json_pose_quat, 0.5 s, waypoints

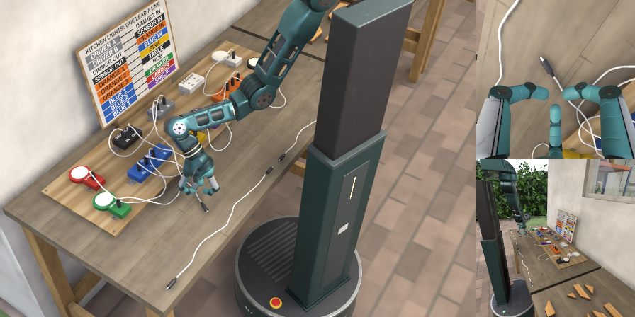R 105 393 43, 0 -1 -100, 94 33 0, 24, tips 0 -20 137, 18 10 136, -17 10 136. Base. Camera -863 1012 1346, 55 -44 -71, -62 -79 1
{"arm": {"position": [0.105, 0.393, 0.043], "rotation": [0.001, 0.579, 0.815, -0.002], "gripper": 0.024, "thumb": [0.000, -0.020, 0.137], "index": [0.018, 0.010, 0.136], "middle": [-0.017, 0.010, 0.136]}, "base": [0.000, 0.000, 0.000]}

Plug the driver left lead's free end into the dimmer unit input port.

{"arm": {"position": [0.098, 0.394, 0.001], "rotation": [-0.002, 0.587, 0.809, -0.003], "index": [0.018, 0.010, 0.137], "middle": [-0.018, 0.010, 0.137]}}
